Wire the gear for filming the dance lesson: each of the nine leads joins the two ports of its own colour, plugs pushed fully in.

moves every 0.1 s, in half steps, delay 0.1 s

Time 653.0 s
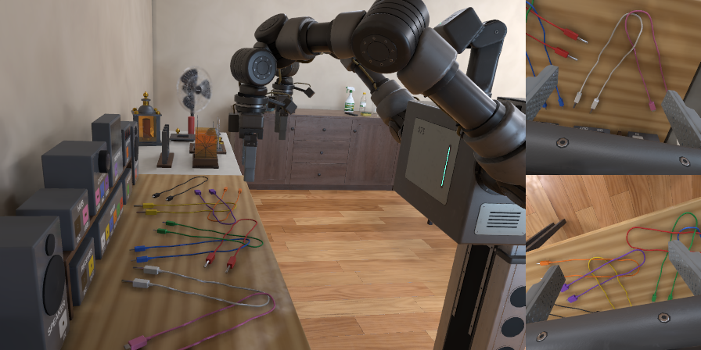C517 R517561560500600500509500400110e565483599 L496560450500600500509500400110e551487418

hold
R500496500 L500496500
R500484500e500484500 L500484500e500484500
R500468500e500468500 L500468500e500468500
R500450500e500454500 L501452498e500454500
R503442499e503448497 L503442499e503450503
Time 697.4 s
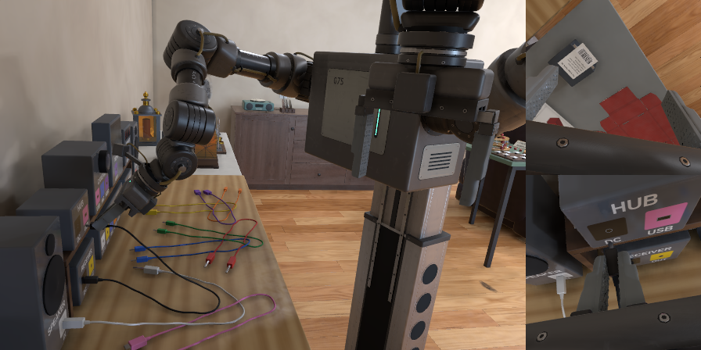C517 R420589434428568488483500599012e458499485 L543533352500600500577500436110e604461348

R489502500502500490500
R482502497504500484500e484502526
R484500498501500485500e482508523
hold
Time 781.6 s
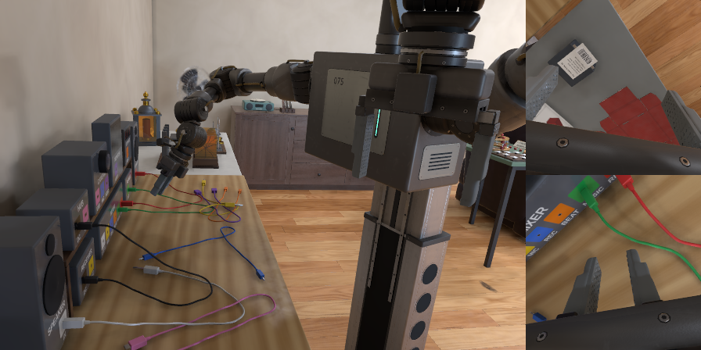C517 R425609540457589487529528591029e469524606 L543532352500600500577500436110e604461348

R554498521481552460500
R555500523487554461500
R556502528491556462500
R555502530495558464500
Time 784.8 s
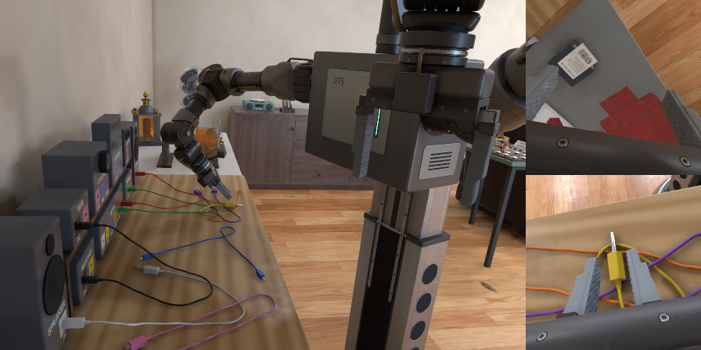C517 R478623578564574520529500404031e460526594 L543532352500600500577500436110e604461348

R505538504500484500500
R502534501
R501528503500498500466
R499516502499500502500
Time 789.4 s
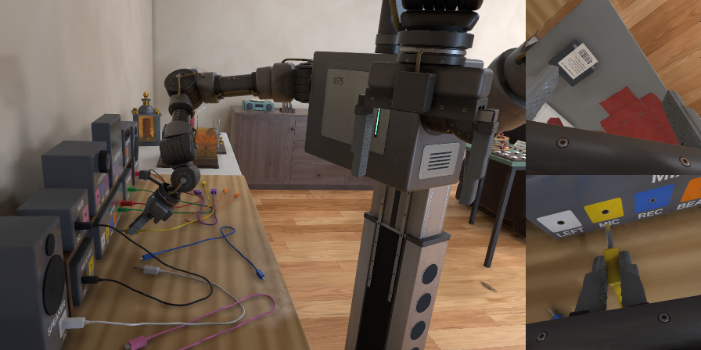C517 R415622497432572489484500599014e442529552 L543533352500600500577500436110e604461348

hold
hold
R499500502
hold
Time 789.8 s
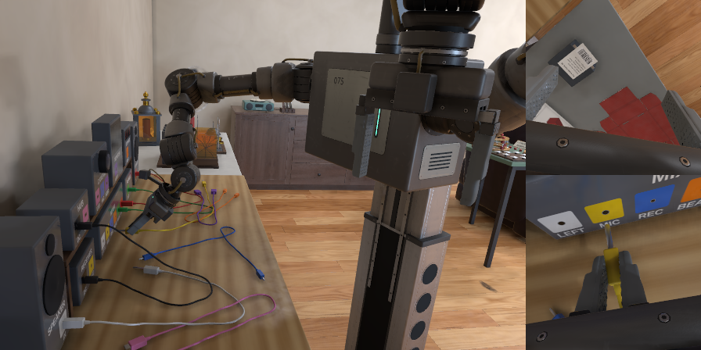C517 R415622497432572489484500599014e442529552 L543532352500600500577500436110e604461348

R496500500
R485500499501500496500e503508514
R477502500500500494500e505508521
R477502500e505506515
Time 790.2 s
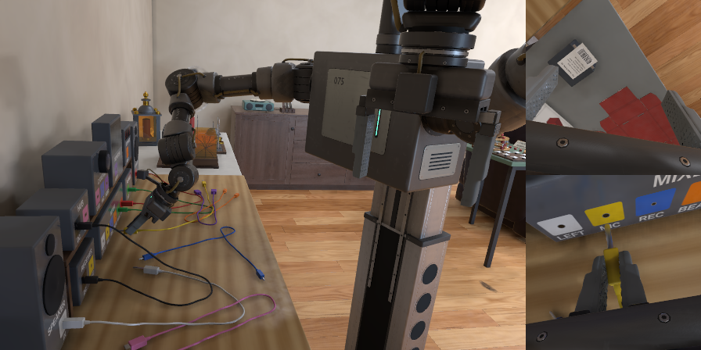C517 R413622497434574489484500599014e443530554 L543532352500600500577500436110e604461348

R481502499e502500507
R484498496
R489498496
R492498499
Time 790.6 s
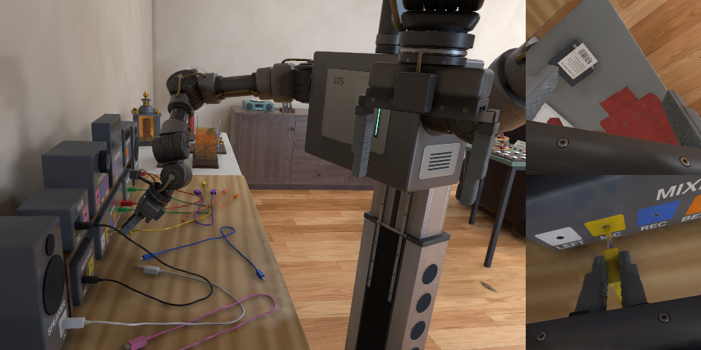C517 R410623497435575489484500599014e443529555 L543532352500600500577500436110e604461348

hold
hold
hold
R485498499
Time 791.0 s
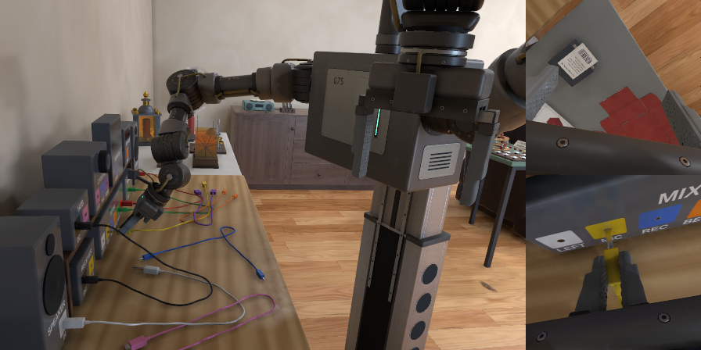C517 R409623496435575489483500599014e443529555 L543532352500600500577500436110e604461348

R472498496
R462498494
R459498495
R447496492
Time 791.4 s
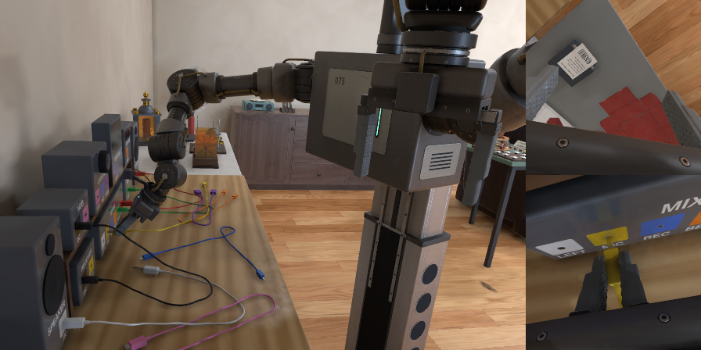C517 R407623496435575489483500599014e443529555 L544532352500600500577500436110e604461348

R436496493
R435496492
R456500496
R487498499
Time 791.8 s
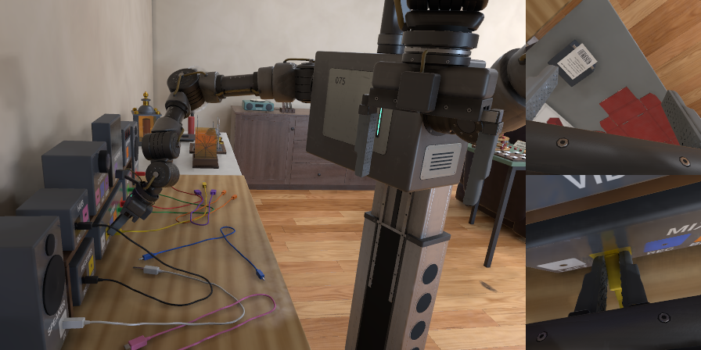C517 R402623495436576489483500599014e443529554 L544532352500600500577500436110e604461348

R501498503
R509498504
R514498503
hold
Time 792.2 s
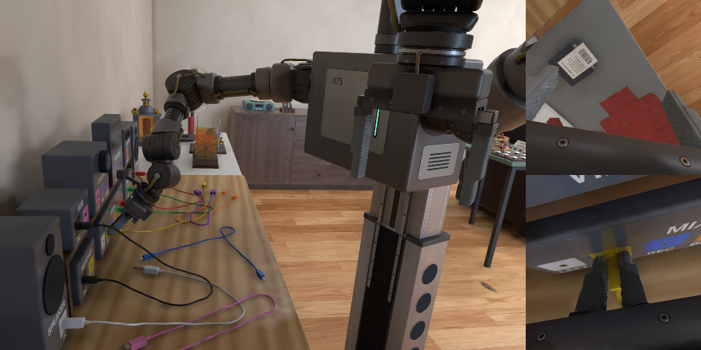C517 R402623495434574489484500599014e442529555 L542533352501600500577500436110e604461348

hold
hold
hold
R515498501500500500511
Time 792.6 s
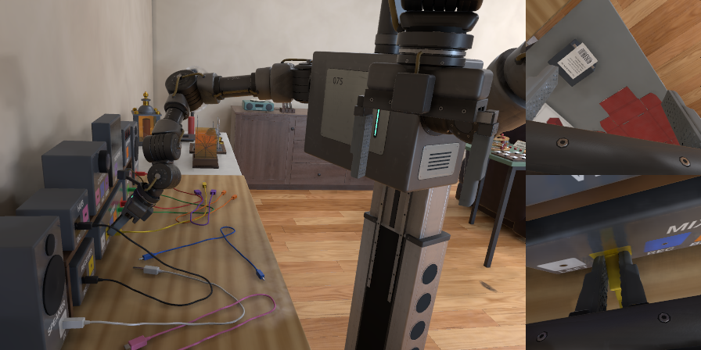C517 R402623495434574489484501599014e443529555 L543533352501600500577500436110e604461348

hold
hold
hold
R502498501
